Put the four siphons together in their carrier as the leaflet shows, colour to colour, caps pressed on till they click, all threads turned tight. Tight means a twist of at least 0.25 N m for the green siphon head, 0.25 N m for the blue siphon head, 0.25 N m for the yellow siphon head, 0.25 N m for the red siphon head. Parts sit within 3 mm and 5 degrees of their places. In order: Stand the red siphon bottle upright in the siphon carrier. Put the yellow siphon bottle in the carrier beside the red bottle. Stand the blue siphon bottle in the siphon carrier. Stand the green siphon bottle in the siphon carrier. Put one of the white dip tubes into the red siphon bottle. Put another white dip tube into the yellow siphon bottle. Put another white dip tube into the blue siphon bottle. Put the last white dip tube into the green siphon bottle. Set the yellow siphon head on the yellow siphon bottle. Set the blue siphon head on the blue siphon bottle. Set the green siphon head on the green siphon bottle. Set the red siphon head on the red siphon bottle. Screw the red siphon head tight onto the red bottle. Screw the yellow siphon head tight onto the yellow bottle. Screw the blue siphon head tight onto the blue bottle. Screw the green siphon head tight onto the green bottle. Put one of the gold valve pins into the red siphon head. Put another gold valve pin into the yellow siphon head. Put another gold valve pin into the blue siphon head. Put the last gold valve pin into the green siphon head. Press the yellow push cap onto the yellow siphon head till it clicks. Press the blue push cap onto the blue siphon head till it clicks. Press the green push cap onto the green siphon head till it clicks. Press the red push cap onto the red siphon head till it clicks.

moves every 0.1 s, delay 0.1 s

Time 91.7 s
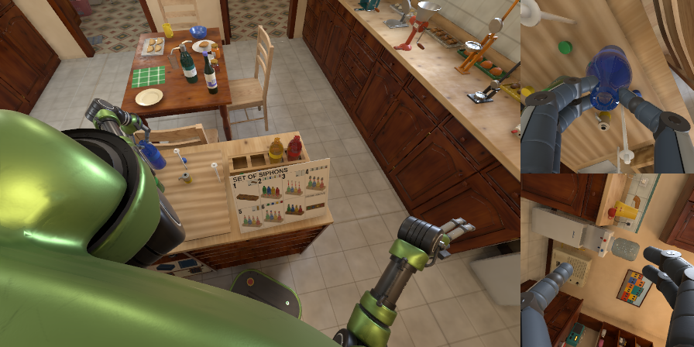C558 R648659293594524525512410541079t500451646i512548647m488548647e552657218 L358683407497600495546506588019t500518645i512482647m488482646e406619327

L553469531500502500500
L560476533
L564482532500502500500
L565485530500502500500
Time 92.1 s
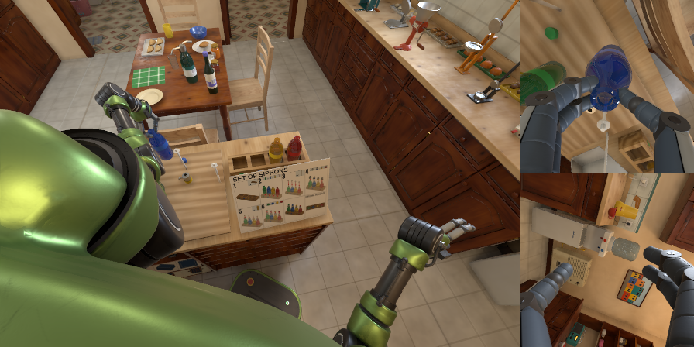C558 R648660293594524525512410541079t500451646i512548647m488548647e551657218 L372673417497600495548506588019t500518645i512482647m488483646e412620331

L566486527501503500500
L568488523
L570488519500502499500
L572489516500502499500
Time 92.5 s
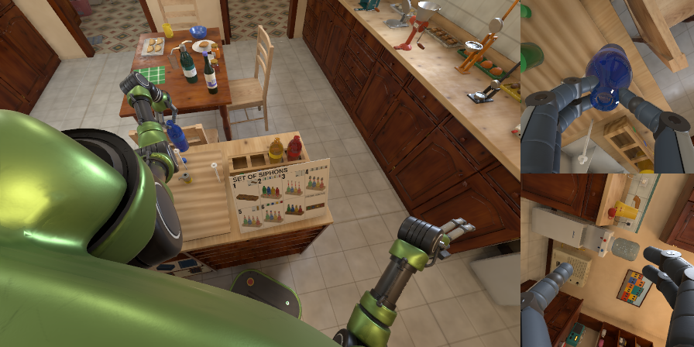C558 R648659293594524525512410541079t500451646i512548647m488548647e551657218 L393670427496600495550506586019t500518645i512482647m488483646e422621335

L572489512500503500500
L573490508
L573490503500503500500
L573490498
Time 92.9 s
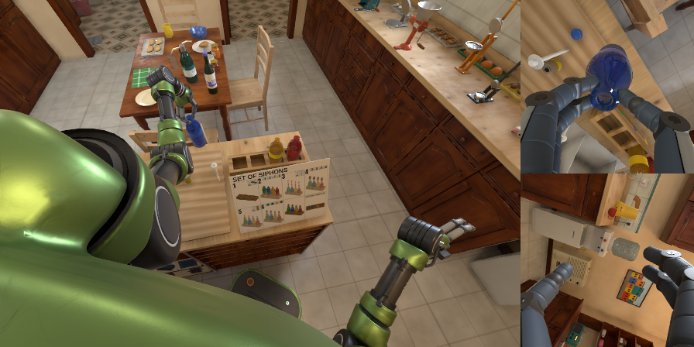C558 R648660293594524525512410541079t500451646i512548647m488548647e551657218 L416667432496600495552506585019t500518645i512482647m488483646e432624337

L573490494500503499500
L572490489
L571490485500502500500
L571490481500502500500
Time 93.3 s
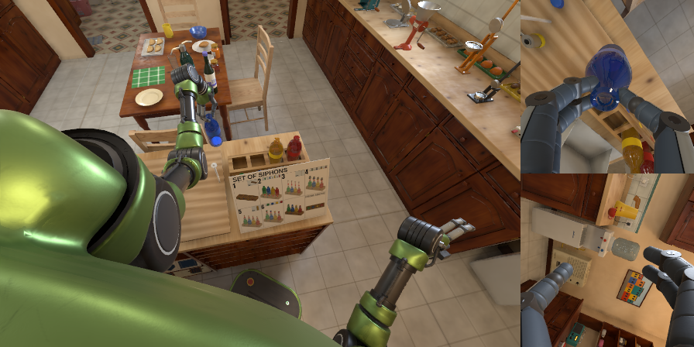C558 R648660293594524525512410541079t500451646i512548647m488548647e551657218 L439665431497600495555506584019t500518645i512482647m488483646e443628336

L570490477500503500500
L569490474
L567492470500502500500
L566493467500502500500
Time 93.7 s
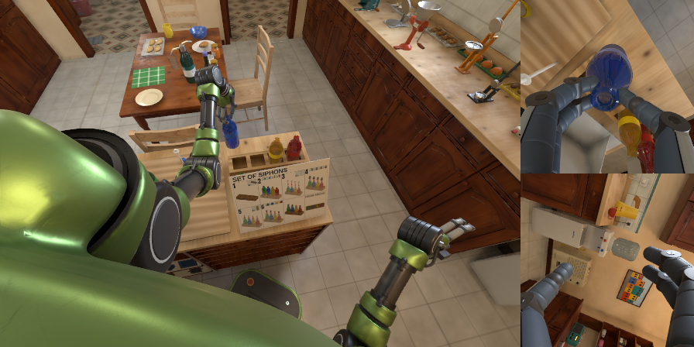C558 R648660293594524525512410541079t500451646i512548647m488548647e551657218 L462663425496600495557506582019t500518645i512482647m488483646e453633331

L565495464500502500500
L560499463500502499500
L553507465500502499500
L539515473
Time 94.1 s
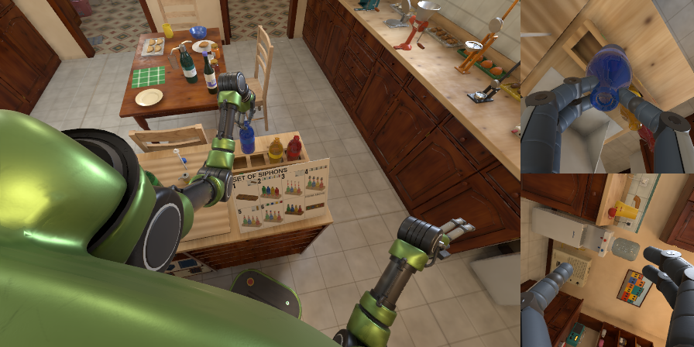C558 R648660293594524525512410541079t500451646i512548647m488548647e551657218 L482662415496600495559506581019t500518645i512482647m488483646e461638324

L523522483500501500500
L510521492
L503514496
hold
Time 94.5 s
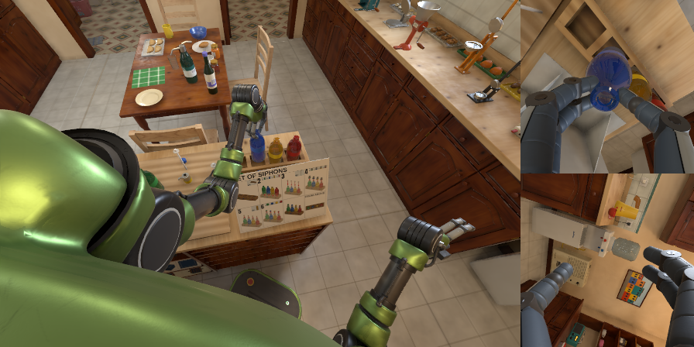C558 R648660293594524525512410541079t500451646i512548647m488548647e550657218 L492669409496600495560506580019t500518645i512482647m488483646e464642318

hold
hold
hold
hold
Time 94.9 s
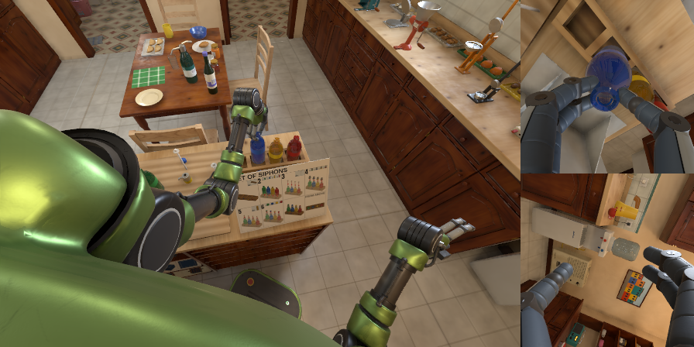C558 R648660293594524525512410541079t500451646i512548647m488548647e551657218 L493671409496600495560506580019t500518645i512482647m488483646e465643317

hold
L499497499
L498497499
hold
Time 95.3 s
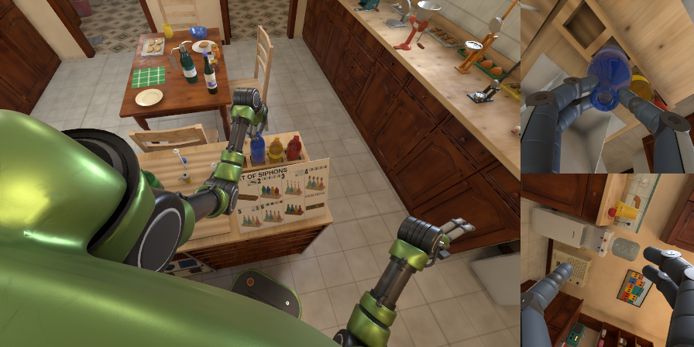C558 R648660293594524525512410541079t500451646i512548647m488548647e551657218 L493671409496600495560506580019t500518645i512482647m488483646e464643317

L499497499
hold
hold
L500498498
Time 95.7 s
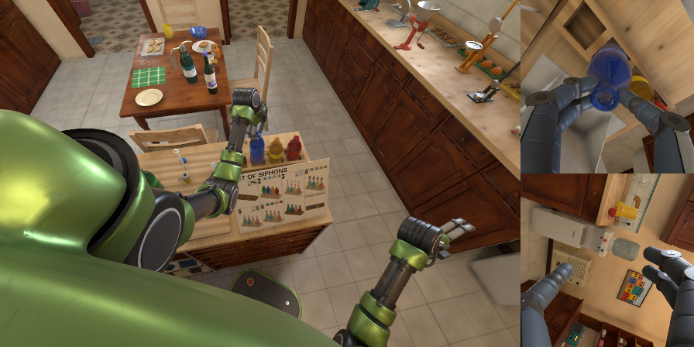C558 R648660293594524525512410541079t500451646i512548647m488548647e551657218 L492671409496600495560506580019t500518645i512482647m488483646e464643318

L501499498499500500500
L501501498
L501503498t500477490m500520491
L500504498499500500500
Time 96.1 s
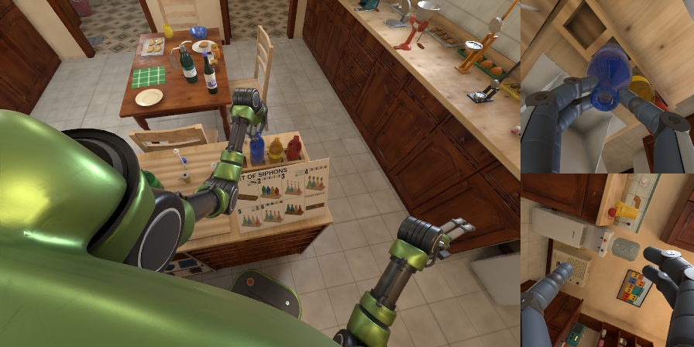C558 R648660293594524525512410541079t500451646i512548647m488548647e551657218 L492671409496600495560507580019t500518645i512482646m488483646e464642318

L500505498
L499504499
L499505499
L500504499
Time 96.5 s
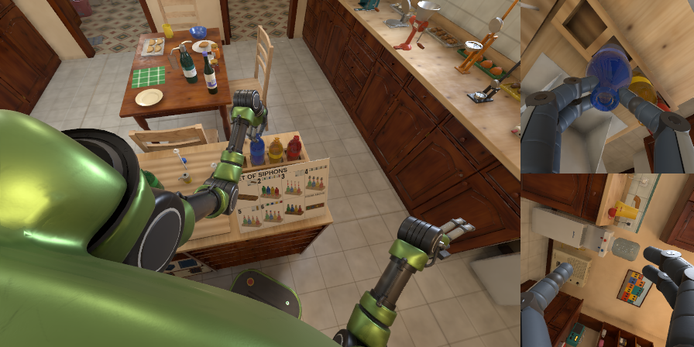C558 R648660293594524525512410541079t500451646i512548647m488548647e551657218 L492674408496600494560507580019t500518645i512482646m488483646e464643317

L500505498
L500504498
L500505498
L500504499
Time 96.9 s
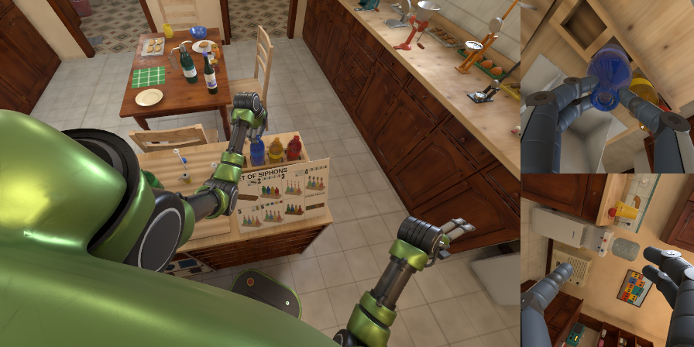C558 R648660293594524525512410541079t500451646i512548647m488548647e551657218 L492676408496600494560507580019t500518645i512482646m488483646e464643317

L500505499
L500505499
L500505499
L500504499
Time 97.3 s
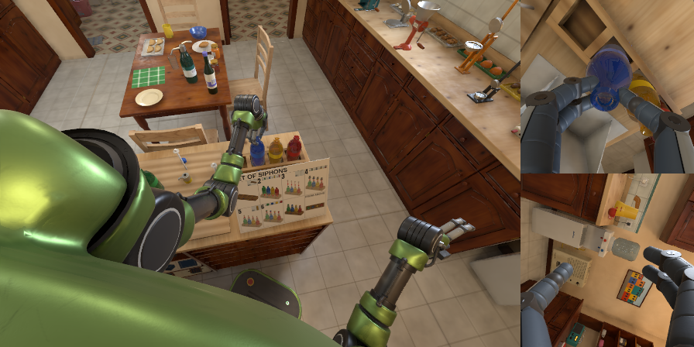C558 R648660293594524525512410541079t500451646i512548647m488548647e551657218 L492679409496600494560507580019t500518645i512482646m488483646e464643316

L500504498
L500505498
L500505498
L500505498
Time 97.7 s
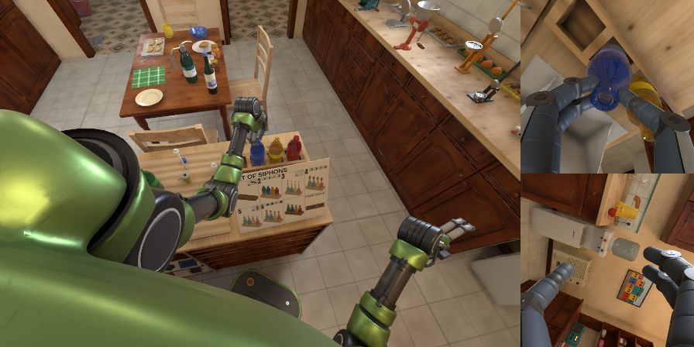C558 R648660293594524525512410541079t500451646i512548647m488548647e551657218 L492681409496600494560507580019t500518645i512482646m488483646e464644316

L500505499
L500505499
L500505499
L500504498
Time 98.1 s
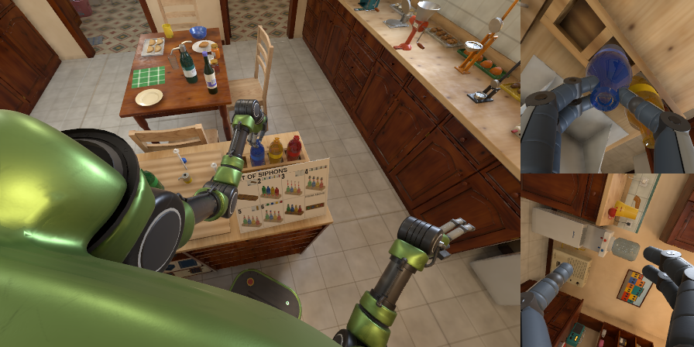C558 R648660293594524525512410541079t500451646i512548647m488548647e551657218 L492684409496600494560507580019t500518645i512482646m488483646e464644315

L499504498
hold
L500500499
L500499499
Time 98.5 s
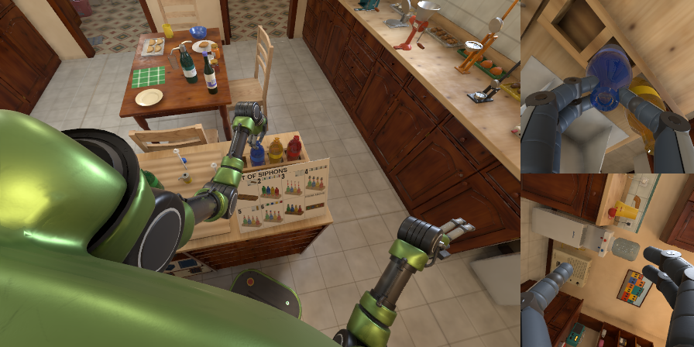C558 R648660293594524525512410541079t500451646i512548647m488548647e551657218 L492686409496600494560507580019t500518645i512482646m488483646e464644315

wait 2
L499500499t500483494i500516494m500515494
Lt500494498i500506498m500505498
Lt500501500i500499500m500499500
Lt500502500i500498500m500498500
Lt500503500i500497500m500497500
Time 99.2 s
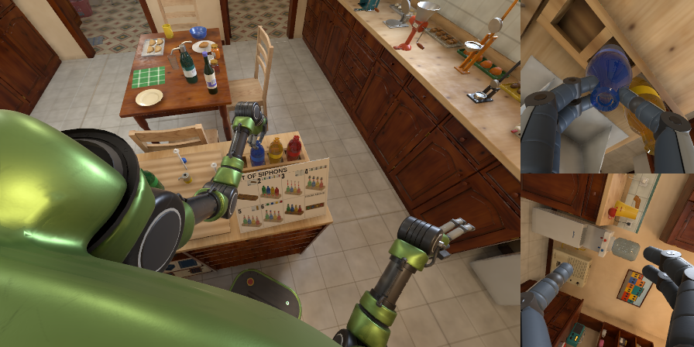C558 R648660293594524525512410541079t500451646i512548647m488548647e551657219 L492686409496600494560507580022t500520645i512481647m488481646e464644316

Lt500503500i500496500m500496500
Lt500512500i500488500m500488500
Lt500510500i500490500m500487500
Lm500492500
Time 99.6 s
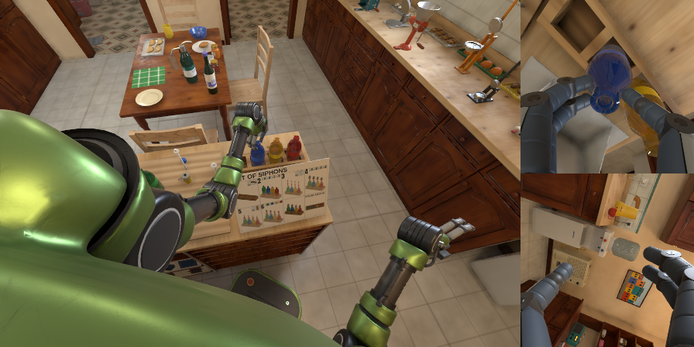C558 R648660293594524525512410541079t500451646i512548647m488548647e551657219 L492686409496600494560507580038t500528645i512473647m488473647e464644315

hold
L500497499
L500487499m500501500
L498474498501500501500
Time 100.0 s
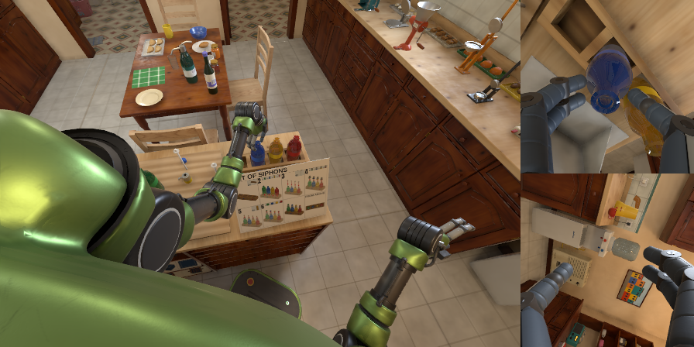C558 R648660293594524525512410541079t500451646i512548647m488548647e551657219 L492686409496600494560507580047t500532645i512469647m488468647e464644315

L488462495
L474457490
L456464485
L443475481
